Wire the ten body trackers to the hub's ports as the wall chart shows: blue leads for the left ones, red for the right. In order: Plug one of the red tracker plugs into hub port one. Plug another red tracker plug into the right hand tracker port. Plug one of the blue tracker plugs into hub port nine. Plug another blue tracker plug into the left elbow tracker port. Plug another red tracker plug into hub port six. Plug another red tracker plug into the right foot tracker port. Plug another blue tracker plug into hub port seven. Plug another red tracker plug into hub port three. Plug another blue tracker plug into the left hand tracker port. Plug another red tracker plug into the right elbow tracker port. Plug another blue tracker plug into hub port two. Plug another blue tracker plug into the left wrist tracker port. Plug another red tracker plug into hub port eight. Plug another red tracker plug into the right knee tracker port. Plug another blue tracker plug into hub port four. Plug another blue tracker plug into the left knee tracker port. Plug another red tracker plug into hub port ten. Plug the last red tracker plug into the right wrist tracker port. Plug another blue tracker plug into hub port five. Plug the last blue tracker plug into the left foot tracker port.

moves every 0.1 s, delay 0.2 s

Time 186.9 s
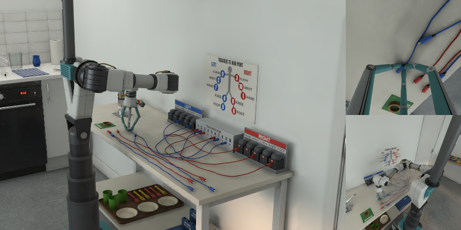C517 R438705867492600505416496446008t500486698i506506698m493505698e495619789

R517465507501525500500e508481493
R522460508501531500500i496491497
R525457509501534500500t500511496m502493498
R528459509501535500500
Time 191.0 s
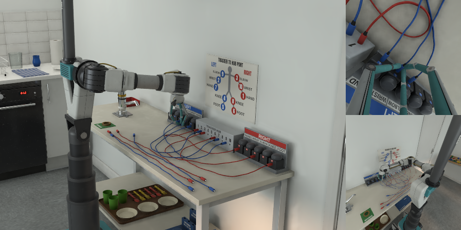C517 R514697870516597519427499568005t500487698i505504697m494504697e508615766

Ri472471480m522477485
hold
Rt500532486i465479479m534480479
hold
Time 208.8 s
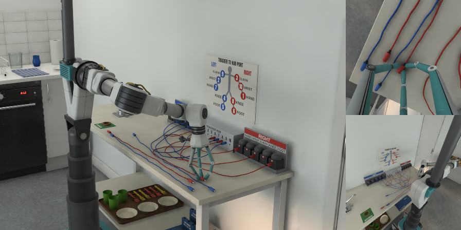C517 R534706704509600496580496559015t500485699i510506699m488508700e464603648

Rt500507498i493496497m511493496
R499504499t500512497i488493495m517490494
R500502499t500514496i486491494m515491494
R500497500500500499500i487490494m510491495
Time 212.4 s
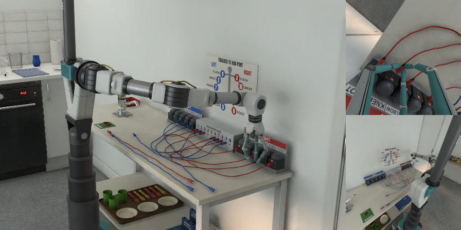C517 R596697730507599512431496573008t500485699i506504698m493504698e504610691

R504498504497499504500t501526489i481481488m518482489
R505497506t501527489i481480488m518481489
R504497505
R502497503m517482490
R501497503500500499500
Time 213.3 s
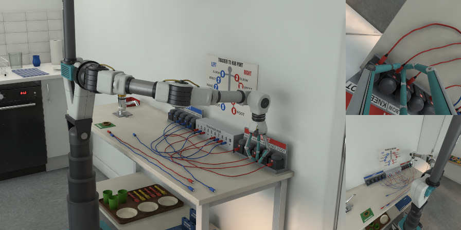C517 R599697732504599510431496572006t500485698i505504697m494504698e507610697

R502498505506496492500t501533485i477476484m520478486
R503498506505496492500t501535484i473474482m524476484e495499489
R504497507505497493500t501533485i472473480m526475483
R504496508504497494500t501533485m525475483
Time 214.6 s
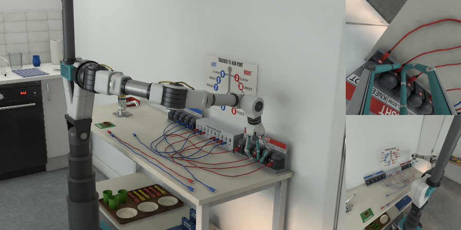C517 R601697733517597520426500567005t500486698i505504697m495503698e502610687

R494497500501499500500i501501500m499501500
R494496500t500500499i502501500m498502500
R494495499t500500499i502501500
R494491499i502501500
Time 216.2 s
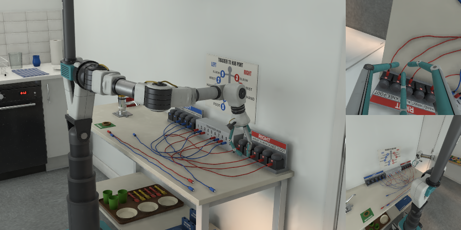C517 R580683716521597508474498597028t500480699i518510699m483510699e484604663

R463498466501541504500
R463498466502542504500
R463498465502542504500
R464498465502541504500
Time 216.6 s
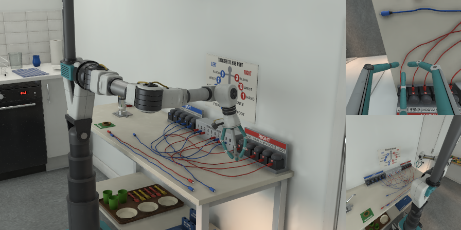C517 R570683705518598501514497599028t500480699i518510699m482510699e477604657

R464498466503541503500e473498482
R464499466503540503500e472500482
R465504467503537502500
R466511468503531502500
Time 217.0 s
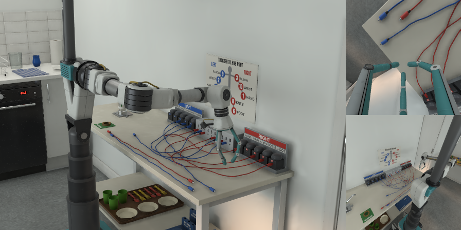C517 R558683693513599496557496582028t500480699i518510699m482510699e468602651

R470522472502522501500
R474529476501513501500
R480529482
R486523488
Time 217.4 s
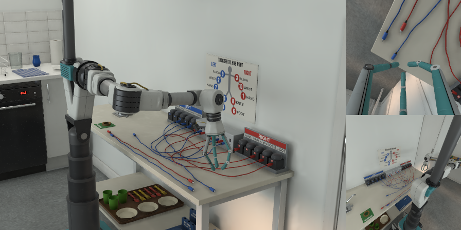C517 R547688682509599495584495554028t500480699i518510699m482510699e457601645

R491514494500501500500
hold
hold
hold
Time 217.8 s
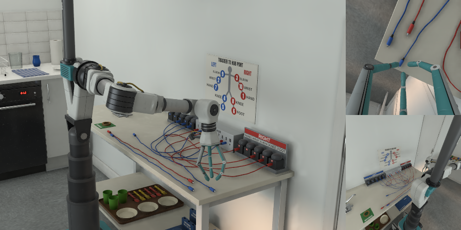C517 R543695678509599495586495551028t500480699i518510699m482510699e454601644

hold
R499503500
R499508499
R499516499
R500520499
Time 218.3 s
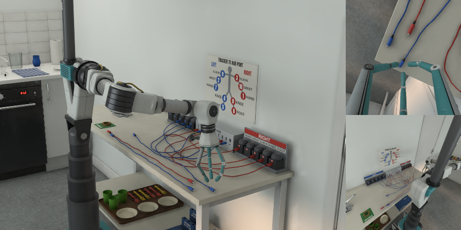C517 R543696678509599495586495551028t500480699i518510699m482510699e455601644

R500521500
R499518500
R499513500
R498509500t500502500i498499500m502499500
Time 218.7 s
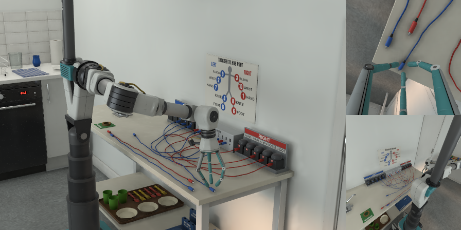C517 R543703677508600495586495551028t500480699i518510699m482510699e457601645

R498506500t500504500i496498500m504498500
R499505501
R499505500t500504500i497498500m503498500
R499505500t500504501i497498501m503498501
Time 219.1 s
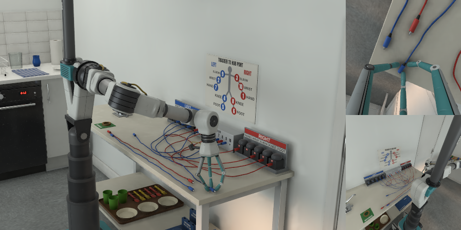C517 R543706677509599495586495551023t500483699i515509699m484509699e457601645

Rm503498501
R499505500t500504501i497498501m500500501
Rt500499500i496497500m500500499
Ri496497500
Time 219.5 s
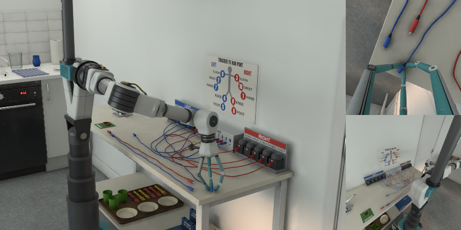C517 R543706677509599495586495551017t500485700i512508699m487508700e457601645

Rt500502500i499498500m503498499
Rt500509498i495496498m510494497
R499504500t500513496i489493495m516491494e501504500
R500502500t500515495i485490493m516490493
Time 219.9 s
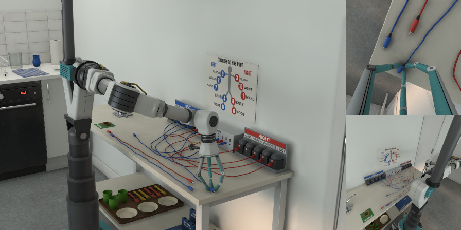C517 R543706677509599495586495551015t500485699i509506699m487508699e458601645

R500497501i486489494m511489495
R500492501i487489494m508489496
R502485504500496500500i488489494m507489496
R503479508500490500500t500509497i495492497m502492498
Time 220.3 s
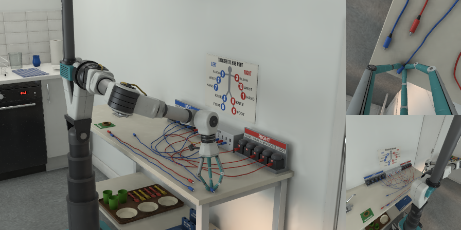C517 R543706677508600495586496551008t500487698i507506698m494507698e457602645

R507473515500481500500
R510469521499473499500t500511497i496491497m503492498
R513466525499467499500
R514465527499464499500
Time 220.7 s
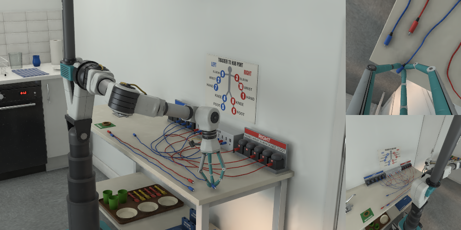C517 R545700680509600496579496562009t500486699i507506698m493505698e457601645

R516464528500463500500
R516465529500463500500t500513496m502492498
R515467532500463500500
R512472538499465499500
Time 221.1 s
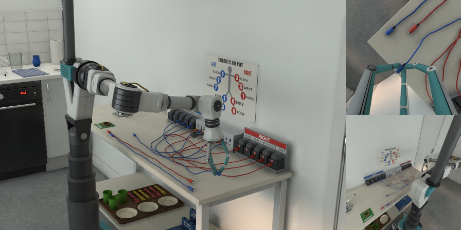C517 R550689688511599499549496587009t500486699i507505698m493505698e461601647

R507480549499468499500t500512496i497491497m501492498
R503489561500471499500
R499496571500473499500
R497501576500475500500
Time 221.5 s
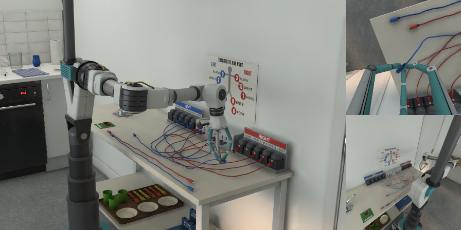C517 R554681701511599503512496599009t500486699i507505698m492505698e469602651

R494503579500477499500
R491503580500479499500e537504529
R487503581501481499500e536501530
R484502580501483500500e536500534
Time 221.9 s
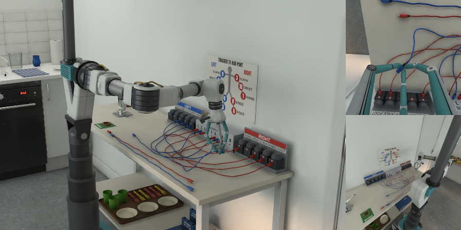C517 R553681726511599505484496599009t500486699i507505698m492505698e480604659

R482502579501485500500e536503538
R482502579500486500500e536504541
R481503579501486499500
R481502579501485499500
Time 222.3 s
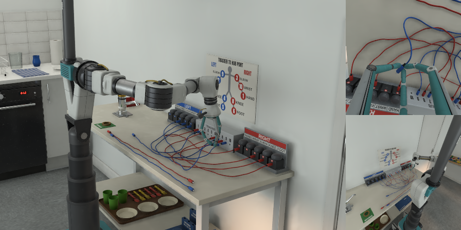C517 R549683752510599508466496594009t500486699i507505698m492505698e492604672

R480502579501485499500
R481502579501486500500
R480502580501486500500e529504558
R481502579500486500500e526504560
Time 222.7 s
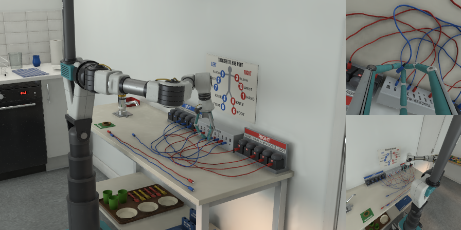C517 R543684777509599509451496587009t500486699i507505698m492505698e503606688

R482503578500486499500e523503563
R484505573500487499500e518505560
R489510562501489499500e513507552
R495517548501492500500
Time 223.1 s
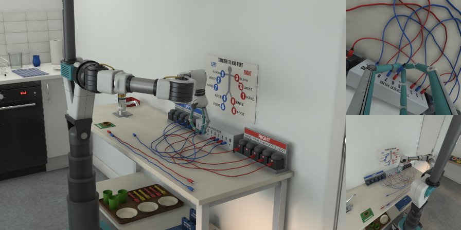C517 R537685803507599510438496578009t500486699i507505698m492505698e511607709

R503524532501495500500
R508527520
R509524511
R507518506
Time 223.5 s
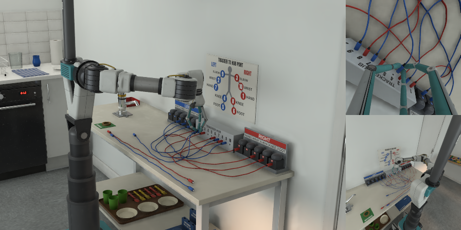C517 R536691818506599511431496573009t500486699i507505698m492505698e513611721

R504510503
R501504502
R500501501500500499500
hold
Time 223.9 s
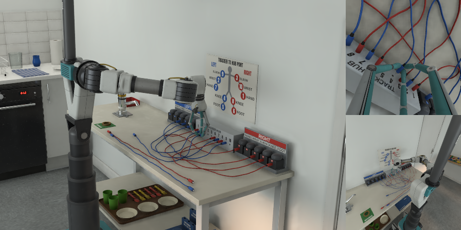C517 R538697820506599512431496572009t500486699i507505698m492505698e513613723

hold
hold
R501499502500502500500t501521492i490486494m508487495
R504499504500504500500t501528488i481480489m517481490
R506498504t501528488i480480489m518480490
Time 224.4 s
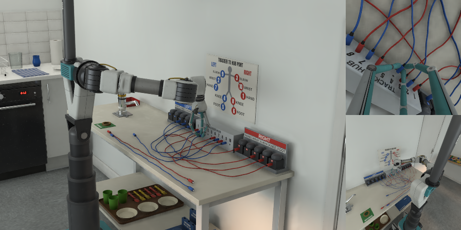C517 R539697820507599512431496572009t500486699i507505698m492505698e513614723

R505498504t501528488
R504498503t501528488i482480489m516481490
R503498503500500499500
R503498503501498498500
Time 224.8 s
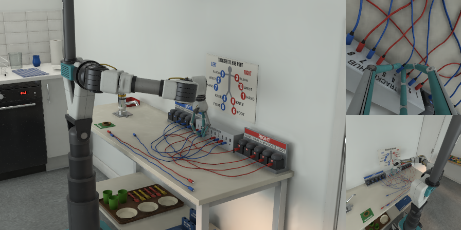C517 R541697822507599512433496574006t500487698i506505698m494504698e514614725

R503498503503496496500
R503498504504495494500t501532486i478478486m518478488
R504498504504495493500t501535483i474475483m522476485
R505498504504495494500t501537482i471473480m525474483
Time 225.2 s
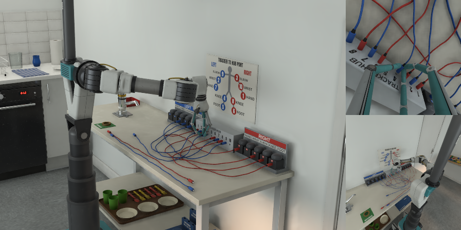C517 R542697822509599513432496573006t500487698i506505698m494504698e513614724

R505497505504495494500t501534484
R507496506504495494500t501534484
R508496507504496495500t501534484m524474483
hold
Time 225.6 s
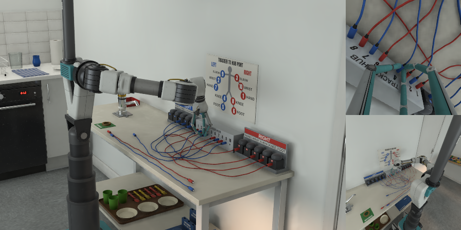C517 R543698823514597518428498569006t500487698i506505698m495504698e513615721

Ri472472481m522474484
Rt500533485i465478478m534479478
hold
hold
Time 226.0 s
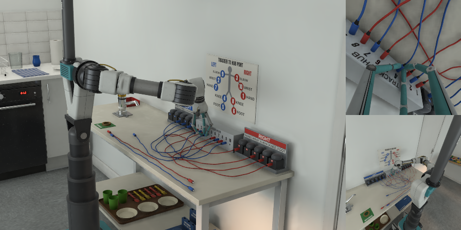C517 R544697823516597520426498567005t500487698i506505698m495504697e513615720

hold
R501497503t500531487i465475478m531476479
R497497501t500524491i473481485m524482486
R495497500t500508497i491493496m509494496
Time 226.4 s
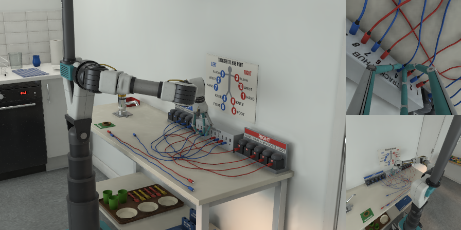C517 R544697823516597520426498567005t500488697i506507698m497506697e513615720

R494497499t500499500i501500500m500501500e499497492
R494498499i502501500m499501500
R494498498t500499500i502501500m499502500
R495496498i502502500m499501500
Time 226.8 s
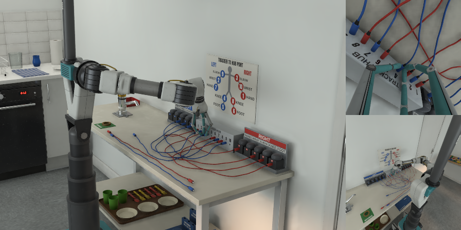C517 R543697823517596521426498567008t500485698i506507698m495506697e513615719

R495492498t500500499m499501500
R493482497i501501500
R489472496t500498499i503501500m497501500
R478465497500497500500t500495501i507502501m491503501
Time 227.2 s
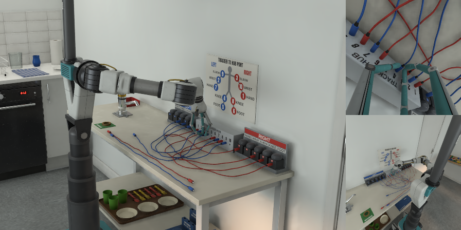C517 R542696823517596521426498567012t500485697i508509698m494507697e513614717

R466465500499494501500t500496502i508502501m490503502
R449473507498488502500i506501501m492502501
R436483514497484503500t500499501m496501501e503490511
R425492519496480503500m498500501
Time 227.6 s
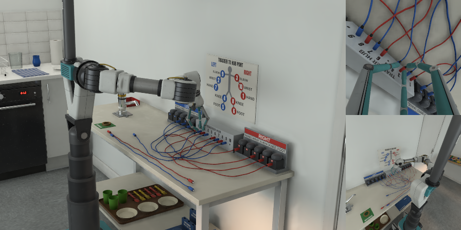C517 R536687822516596522424498565023t500480698i514510699m487510698e512611715

R420496522495478504500i501500500
R417498523495477504500m499500500
R417499523495477504500
R417499523495478503500
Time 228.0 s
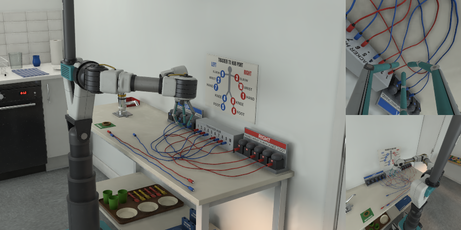C517 R511683827508598520411498546028t500480699i517510699m483510700e514608724

R417499523495478503500e500498549
R416499524495477503500
R418500524495478502500
R422505522495480502500
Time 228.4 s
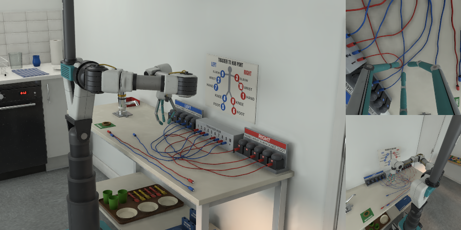C517 R484683834500599515403497523028t500480699i518510699m482511699e514608740

R430512519496483501500
R442522515497488501500
R455529511498493501500
R469529508
